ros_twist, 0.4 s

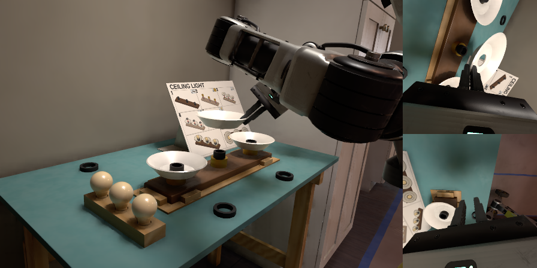R 520 -330 198, 0 0 -100, -86 -50 0, 20. L 488 -22 192, 59 35 -73, 64 35 68, 4. Base. Camera -144 591 367, 79 -56 -25, -57 -82 6

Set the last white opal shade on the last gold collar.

right_twist: {linear: {x: 0.000, y: 0.000, z: 0.000}, angular: {x: 0.00, y: 0.00, z: 0.00}}
right_gripper: {position: 0.020}
left_twist: {linear: {x: 0.000, y: -0.001, z: -0.104}, angular: {x: 0.00, y: -0.03, z: 0.00}}
left_gripper: {position: 0.000}
cmd_vel: {linear: {x: 0.000, y: 0.000}, angular: {z: 0.000}}
